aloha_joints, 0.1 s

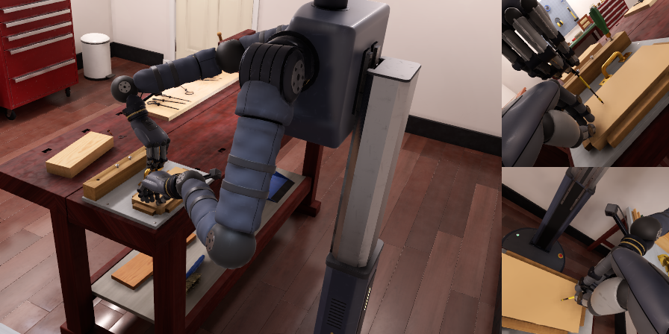R joints 66 -6 -87 42 103 -96 -122, 465 51 121, -2 1 -100, -98 17 2, 0, tips 15 38 125, 21 50 126, 4 52 125, -12 52 122, -27 54 109. L joints -6 30 -40 108 -22 -33 48, 432 100 38, 36 -13 -92, -87 32 -38, 0, tips 15 -40 124, 21 -55 126, 4 -55 125, -12 -56 122, -28 -58 109. Torso joints 916. Base. Camera -295 1071 848, 36 -79 -50, -89 -46 7
[-0.109, 0.529, -0.705, 1.891, -0.387, -0.571, 0.845, 0.00, 0.015, -0.040, 0.124, 0.021, -0.055, 0.126, 0.004, -0.055, 0.125, -0.012, -0.056, 0.122, -0.028, -0.058, 0.109, 1.157, -0.102, -1.524, 0.741, 1.795, -1.682, -2.133, 0.00, 0.015, 0.038, 0.125, 0.021, 0.050, 0.126, 0.004, 0.052, 0.125, -0.012, 0.052, 0.122, -0.027, 0.054, 0.109, 0.916, 0.000, 0.000, 0.000]

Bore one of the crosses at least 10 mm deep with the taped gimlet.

[-0.110, 0.524, -0.709, 1.872, -0.389, -0.566, 0.846, 0.20, 0.016, -0.021, 0.128, 0.021, -0.055, 0.125, 0.004, -0.055, 0.125, -0.012, -0.056, 0.122, -0.028, -0.058, 0.109, 1.146, -0.077, -1.510, 0.772, 1.797, -1.652, -2.078, 0.00, 0.016, 0.044, 0.122, 0.021, 0.046, 0.124, 0.004, 0.051, 0.125, -0.012, 0.049, 0.122, -0.027, 0.051, 0.109, 0.915, 0.000, 0.000, 0.000]
